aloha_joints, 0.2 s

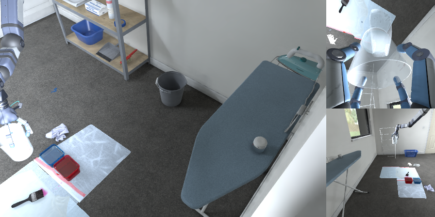R joints 5 45 52 0 -74 -26, 629 -50 1044, 39 -3 -92, 86 36 35, 115, tips 0 -70 146, 62 -2 146, 0 61 146, -63 -3 146. Torso joints 566. Base. Camera 1376 511 1994, -65 10 -76, 15 99 -1
[0.079, 0.785, 0.905, 0.006, -1.287, -0.448, 0.77, 0.000, -0.070, 0.146, 0.062, -0.002, 0.146, 0.000, 0.061, 0.146, -0.063, -0.003, 0.146, 0.566, 0.000, 0.000, 0.000]

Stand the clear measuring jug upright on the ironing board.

[0.077, 0.788, 0.904, 0.006, -1.288, -0.446, 0.67, 0.001, -0.024, 0.141, 0.007, -0.015, 0.128, -0.006, 0.019, 0.137, -0.010, -0.003, 0.133, 0.566, 0.002, 0.003, 0.006]
